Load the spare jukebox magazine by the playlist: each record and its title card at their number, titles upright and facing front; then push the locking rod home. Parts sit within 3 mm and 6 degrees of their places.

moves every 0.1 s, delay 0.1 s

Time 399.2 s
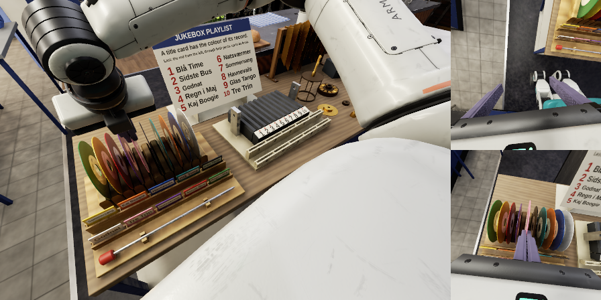C548 R441580327475588540584500553001e524507333 L411568222500600500567500574128e385525157 E459549

R519459472e511475488
R520462475e512476488
R521466481e515482491
R525474494
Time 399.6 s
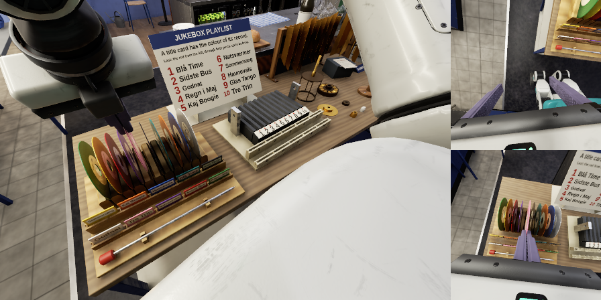C548 R450562315475588540584500554001e530496328 L411568222500600500567500574128e385525157 E459549

R529483508
R534492523
R537499532
R538501536e551521510
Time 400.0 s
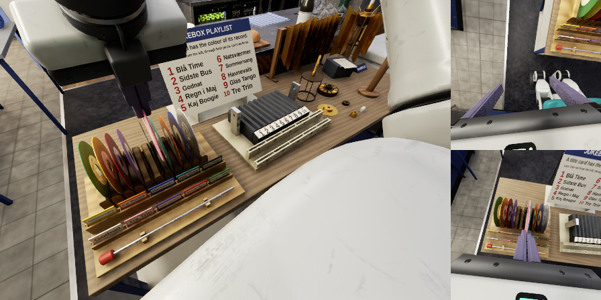C548 R463553318475588540584500554001e544496330 L411568222500600500567500574128e385525157 E459549

R539502537500499499500e551523506
R539502538e550526503 L500500500
R539502538e547528499
R538502537501500500500e543529495
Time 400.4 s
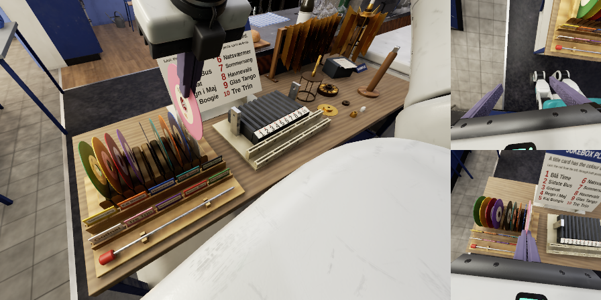C548 R480554334474589539584500555001e567507333 L411568222500600500567500574128e385525157 E459549

R538501537e540530493
R539501537e536527490
R538502538500500499500
R538502537
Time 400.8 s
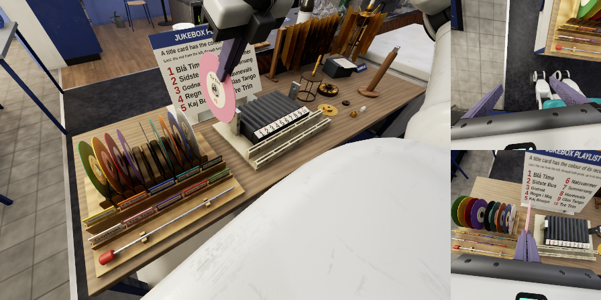C548 R497555351474588539583500555001e585520330 L411568222500600500567500574128e385525157 E459549

R538502537501500500500
R539502537
R539501538
R538501537500500499500
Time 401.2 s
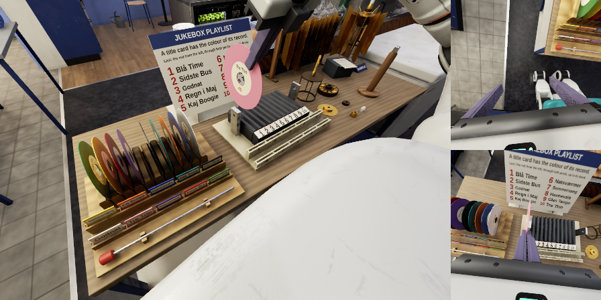C548 R514556368473588539583501556001e596532325 L411568222500600500567500574128e385525157 E459549

R538502537
R538502537501499500500
R538501538
R538501538
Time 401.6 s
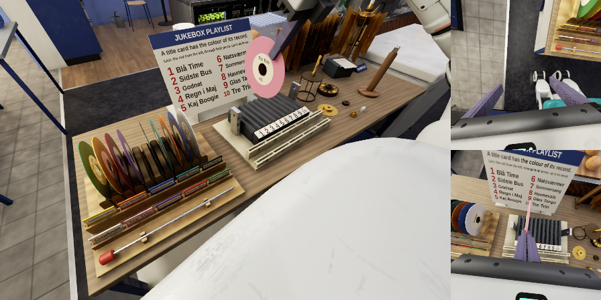C548 R531557384473589538582501557001e601537321 L411568222500600500567500574128e385525157 E459549

R538501537
R538501537
R537502537
R535505535501499499500
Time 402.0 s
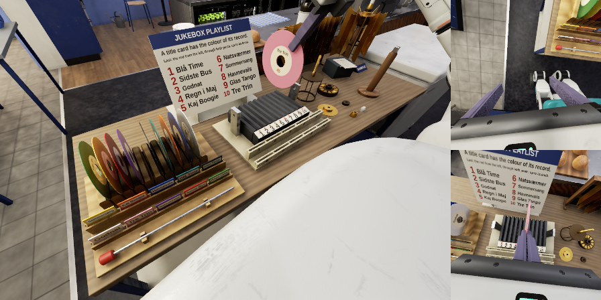C548 R549558401473589538582501557001e601537321 L411568222500600500567500574128e385525157 E459549

R532508532
R525513526
R517517519
R511521513
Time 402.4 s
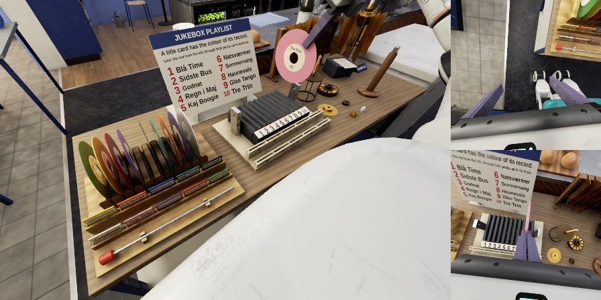C548 R563562415472589537581501558001e598535324 L411568222500600500567500574128e385525157 E459549

R508525509
R505529506
R502530503
R500526501
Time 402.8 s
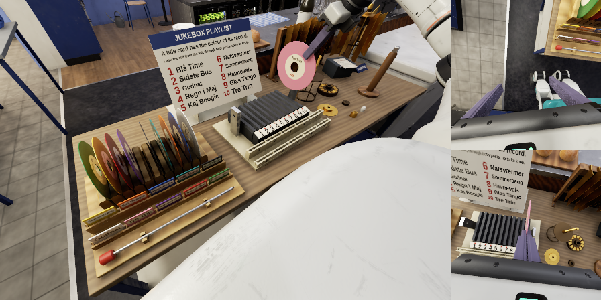C548 R567573419473589538581500558001e599537323 L411568222500600500567500574128e385525157 E459549

R500520500
R500511499
hold
R500500500
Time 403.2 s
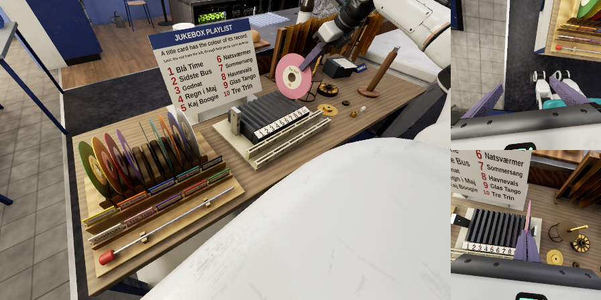C548 R567582419473588538582500558001e600539322 L411568222500600500567500574128e385525157 E459549

hold
R500501500
R500505499
R501511498500500501500
R501517498
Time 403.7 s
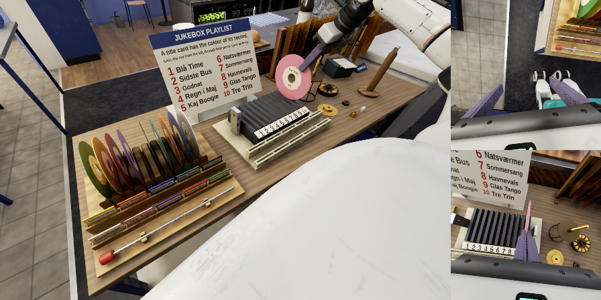C548 R567584419473588538582500558001e601539321 L411568222500600500567500574128e385525157 E459549

R500520499
R499521500
R500520500
R500515500
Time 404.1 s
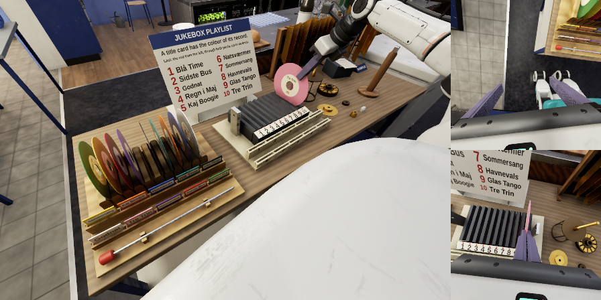C548 R567592419472588538582501558001e602540320 L411568222500600500567500574128e385525157 E459549

R500510499
hold
R500501500
hold
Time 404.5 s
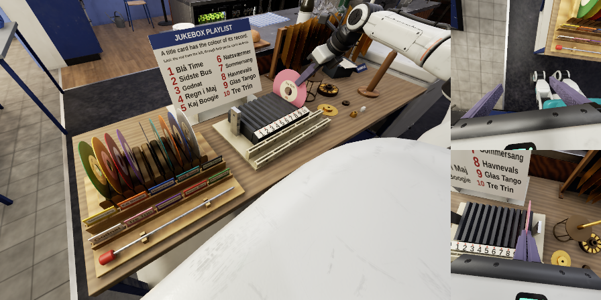C548 R567597419472588538582501558001e602541320 L411568222500600500567500574128e385525157 E459549

hold
R500499500500500500512
hold
hold
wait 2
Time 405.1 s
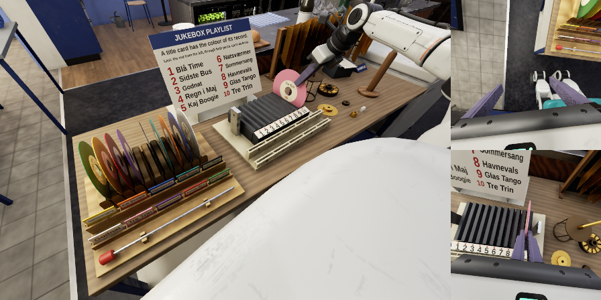C548 R567597419472588538582501558013e602541320 L411568222500600500567500574128e385525157 E459549

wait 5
R500499499
R502493496
R505484493
R508473489
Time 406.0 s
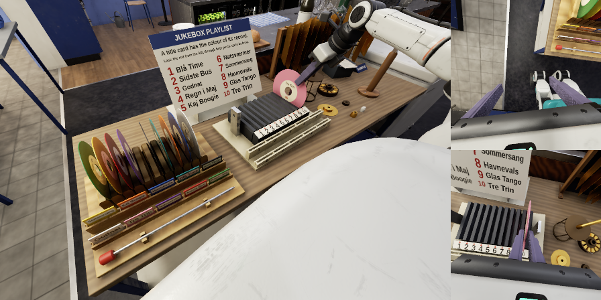C548 R568595417472588538582500558013e603541319 L411568222500600500567500574128e385525157 E459549

R508467485500500500503
R500472481
R488480478
R473490475
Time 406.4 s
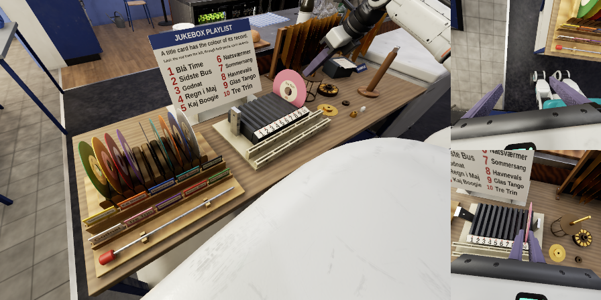C548 R570583411472588539582500558013e607542315 L411568222500600500567500574128e385525157 E459549

R462497473
R457500472500501500500e502505495
R456501471
R456500471
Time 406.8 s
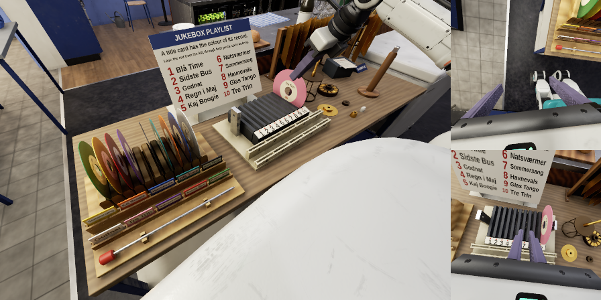C548 R552580398473588540582499557016e609544311 L411568222500600500567500574128e385525157 E459549

R457501471
R457501472499500501500
R456500472
R456500471499500500500
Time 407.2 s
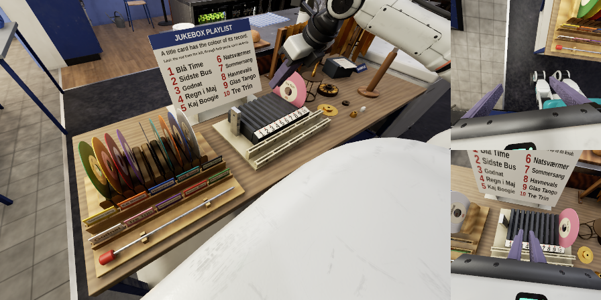C548 R533580385473588540583500556016e608543313 L411568222500600500567500574128e385525157 E459549

R457500471
R457500471
R457500471499500501500
R457500472
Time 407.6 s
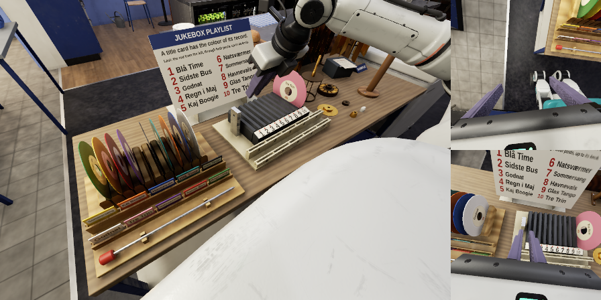C548 R514580372474588539583500556016e602539320 L411568222500600500567500574128e385525157 E459549

R457501472500501500500e472486523
R457501471
R457499471
R458500471
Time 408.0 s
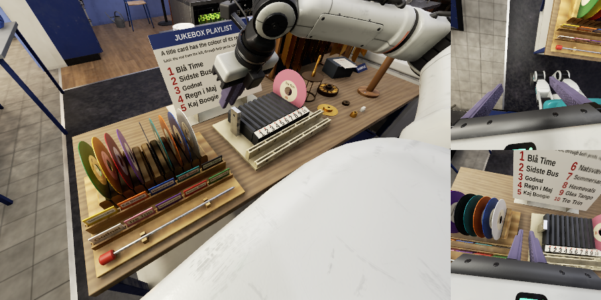C548 R495580359474588540584499555016e588533331 L411568222500600500567500574128e385525157 E459549

R457500472499500501500e455483518
R457500472
R457500471
R457500471500501500500
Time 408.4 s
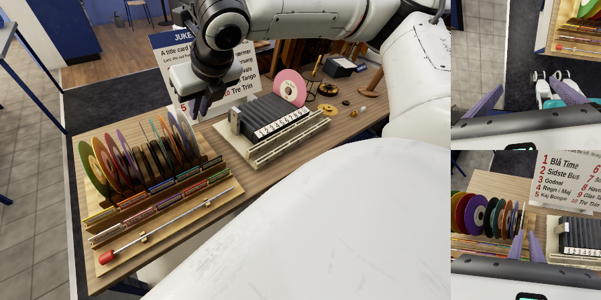C548 R476580346474588540584500554016e568526339 L411568222500600500567500574128e385525157 E459549

R457500472
R457500472
R460502474e451491496
R469507482
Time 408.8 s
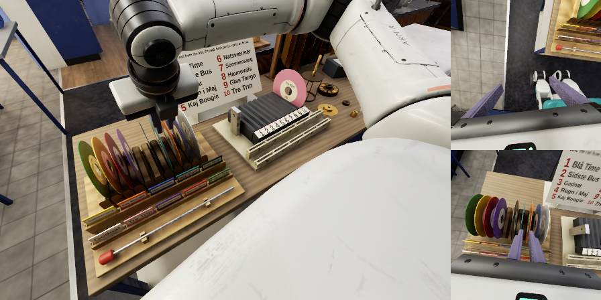C548 R459580335475588540585500553016e543521342 L411568222500600500567500574128e385525157 E459549

R478511492500500501500
R486514500
R492513505
R497509504
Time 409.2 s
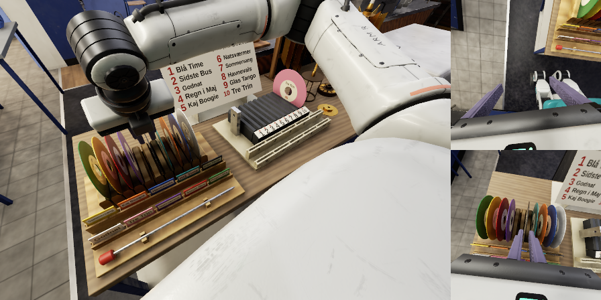C548 R448586331475588540585500553016e530522340 L411568222500600500567500574128e385525157 E459549

hold
hold
hold
R499505502
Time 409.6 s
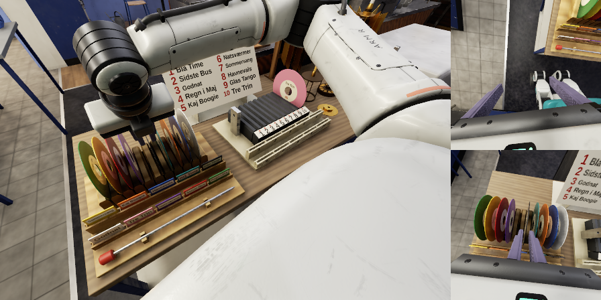C548 R447587331475588540585500553016e530523340 L411568222500600500567500574128e385525157 E459549

R497512505
R496516507
R495517507
R496515507
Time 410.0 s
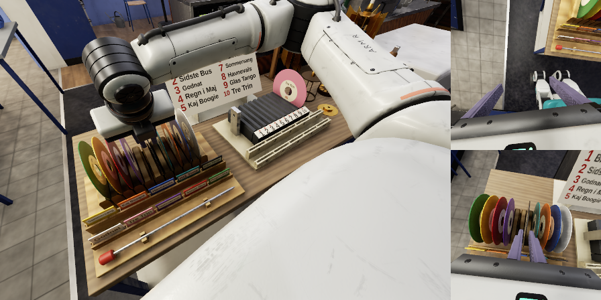C548 R446591333475588540585500553016e530526341 L411568222500600500567500574128e385525157 E459549

R497512506
R498507503
hold
hold
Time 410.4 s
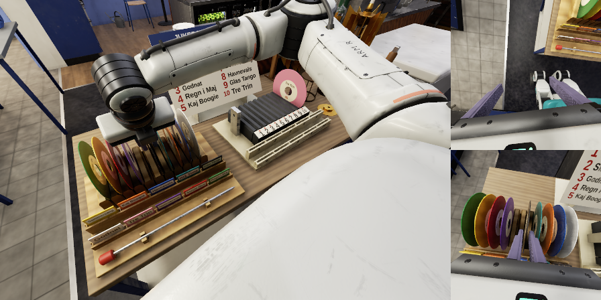C548 R445597336475588540585500553016e529529341 L411568222500600500567500574128e385525157 E459549

R500500500499500500484
hold
hold
hold
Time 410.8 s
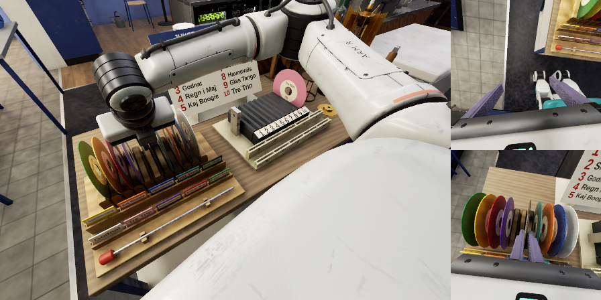C548 R445597336475588539585501553001e529529341 L411568222500600500567500574128e385525157 E459549

R500498500
R500490500e501492499
R501480499e501487498
R504471495e502484497
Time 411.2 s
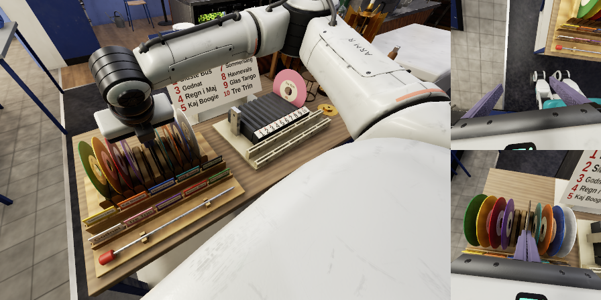C548 R445594336475588539585501553001e529527341 L411568222500600500567500574128e385525157 E459549

R507464489
R511460481
R515459475
R518459472
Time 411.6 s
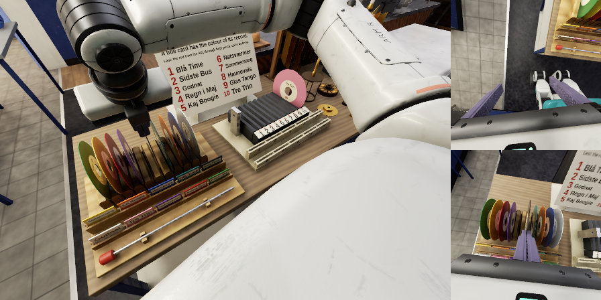C548 R449578329474588539585501553001e531520340 L411568222500600500567500574128e385525157 E459549

R518459472e503474491
R519462475e505474490
R521465480
R525473493
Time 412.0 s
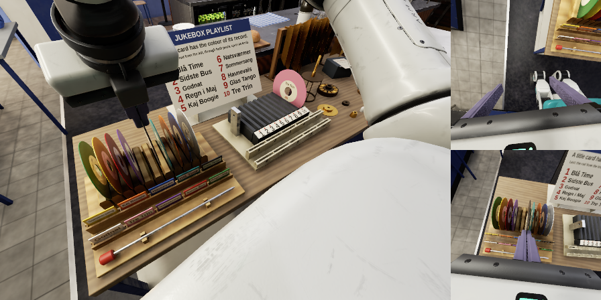C548 R457560318474588539585501553001e534509337 L411568222500600500567500574128e385525157 E459549

R528482507
R533492521
R536499531500499499500
R537502537
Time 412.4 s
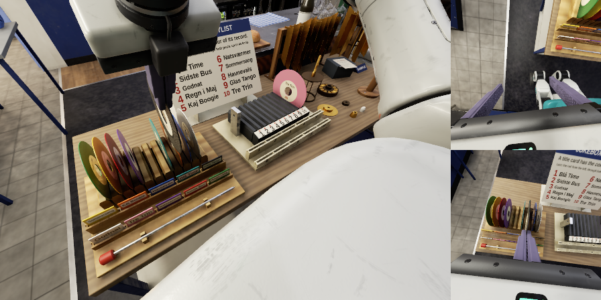C548 R471554323474588539584501554001e546508337 L411568222500600500567500574128e385525157 E459549

R537502538
R538502537
R538502537501500500500e548521490
R538501538e545519486
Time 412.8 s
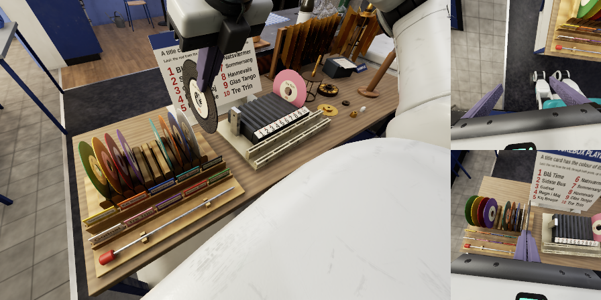C548 R485554338474589539584501554001e569519337 L411568222500600500567500574128e385525157 E459549

R538501538
R537502537500499499500
R537502538
R538502538
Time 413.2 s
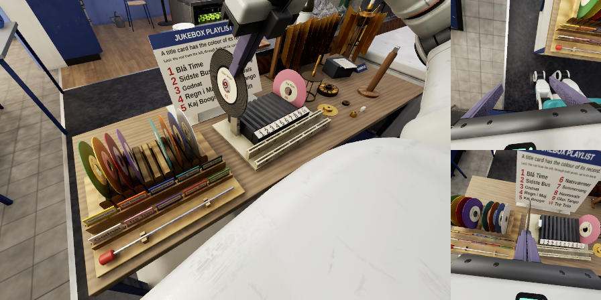C548 R504555357474589538583501556001e587528331 L411568222500600500567500574128e385525157 E459549

R538502537501500500500
R537501537
R537502538
R537502538
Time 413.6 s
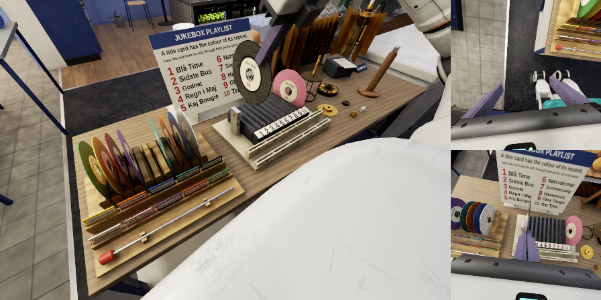C548 R521556374473588538583501556001e598535324 L411568222500600500567500574128e385525157 E459549

R538502537501499500500
R538501537
R538501538
R537502538
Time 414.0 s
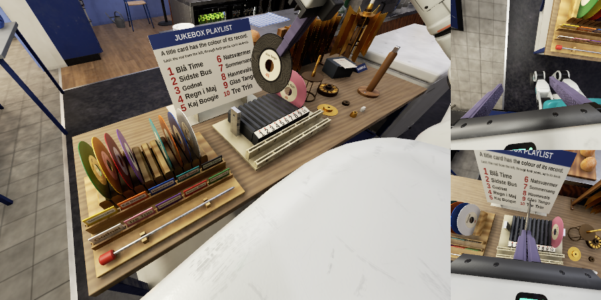C548 R536557388472588538582501557001e602538320 L411568222500600500567500574128e385525157 E459549

R536502537501500499500
R534505535
R531509532
R524514525501500500500
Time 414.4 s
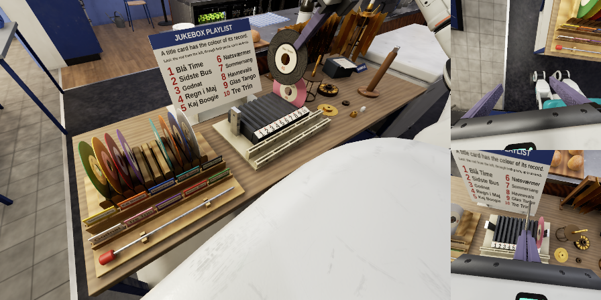C548 R554559407473588538582501557001e600537322 L411568222500600500567500574128e385525157 E459549

R516518518
R511522512
R508525508500500499500
R504528505
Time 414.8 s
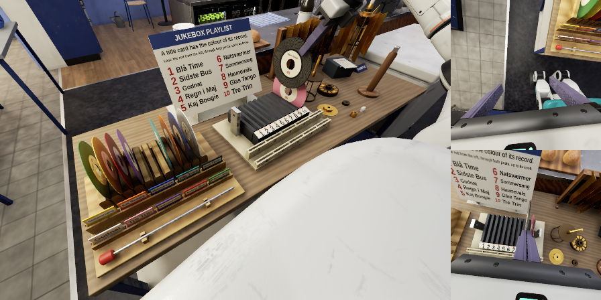C548 R561568414472588538582501558001e600538322 L411568222500600500567500574128e385525157 E459549

R502530503
R501527501
R500520500
R500511499
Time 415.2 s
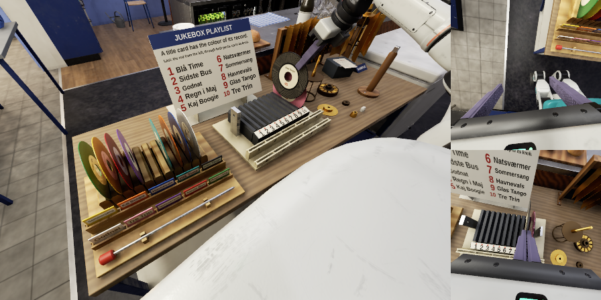C548 R562581415473589538582500558001e602539320 L411568222500600500567500574128e385525157 E459549

hold
hold
hold
R499505500
R499511500501500500500
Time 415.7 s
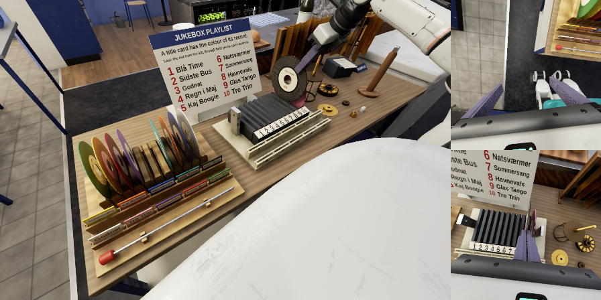C548 R562582415473588538582500558001e603539319 L411568222500600500567500574128e385525157 E459549

R500518500
R500521500
R500522500
R500520500
